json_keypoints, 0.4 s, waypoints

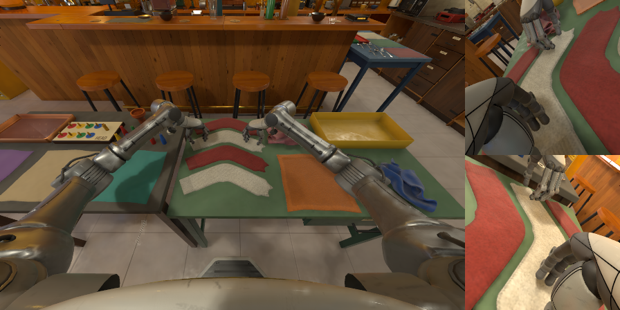R 703 -104 826, 0 0 -100, 48 88 0, 45, tips 14 20 134, 25 81 135, 6 82 136, -11 82 131. L 705 175 831, 0 0 -100, -44 90 0, 45, tips 14 -20 134, 25 -81 135, 6 -81 135, -11 -82 131. Base. Head 0 50. Camera 131 2 1398, 64 0 -77, 0 -100 0
{"right": {"points": [702.9, -104.4, 945.7, 687.2, -132.7, 825.7, 718.1, -75.6, 825.8], "thumb": [13.6, 20.3, 134.3], "index": [24.6, 81.2, 135.2], "middle": [6.1, 81.5, 135.6], "ring": [-11.0, 82.0, 131.3]}, "left": {"points": [704.9, 174.9, 951.4, 691.2, 203.8, 831.3, 719.4, 145.7, 831.5], "thumb": [13.6, -20.2, 134.0], "index": [24.6, -80.9, 135.3], "middle": [6.1, -81.2, 134.9], "ring": [-11.0, -82.2, 131.3]}, "base": [0.0, 0.0, 0.000], "head": [-0.002, 0.871]}

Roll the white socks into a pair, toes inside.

{"right": {"points": [702.4, -103.8, 938.2, 686.9, -131.9, 818.2, 717.5, -75.3, 818.2], "thumb": [13.2, 21.2, 133.6], "index": [24.5, 80.9, 135.3], "middle": [6.1, 81.4, 135.7], "ring": [-11.0, 81.8, 131.3]}, "left": {"points": [705.0, 175.4, 947.8, 691.3, 204.3, 827.7, 719.5, 146.2, 827.8], "thumb": [13.5, -20.7, 133.7], "index": [24.6, -80.7, 135.3], "middle": [6.1, -81.0, 134.9], "ring": [-11.0, -82.8, 131.2]}, "base": [0.0, -0.2, 0.000]}
